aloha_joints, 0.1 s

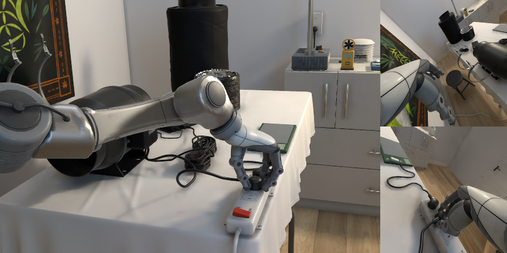R joints 36 47 -4 40 19 -52 43, 673 -775 786, 7 -1 -100, 57 -82 5, 18, tips 15 31 133, 27 67 136, 6 65 135, -11 61 131. L joints 104 39 -78 110 70 -86 95, 635 -43 1140, 0 0 -100, -100 0 0, 104, tips 9 10 133, 25 -112 135, 6 -113 135, -11 -113 131. Torso joints 696. Camera -157 -943 1184, 89 33 -31, 33 -94 -5
[1.812, 0.677, -1.368, 1.915, 1.230, -1.497, 1.653, 1.00, 0.009, 0.010, 0.133, 0.025, -0.112, 0.135, 0.006, -0.113, 0.135, -0.011, -0.113, 0.131, 0.635, 0.819, -0.063, 0.698, 0.337, -0.916, 0.747, 0.18, 0.015, 0.031, 0.133, 0.027, 0.067, 0.136, 0.006, 0.065, 0.135, -0.011, 0.061, 0.131, 0.696]

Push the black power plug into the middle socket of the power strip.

[1.811, 0.680, -1.367, 1.920, 1.229, -1.497, 1.655, 1.00, 0.009, 0.010, 0.133, 0.025, -0.112, 0.135, 0.006, -0.113, 0.135, -0.011, -0.113, 0.131, 0.624, 0.822, -0.056, 0.725, 0.334, -0.928, 0.753, 0.04, 0.020, 0.070, 0.115, 0.022, 0.043, 0.125, 0.006, 0.052, 0.129, -0.011, 0.061, 0.131, 0.697]
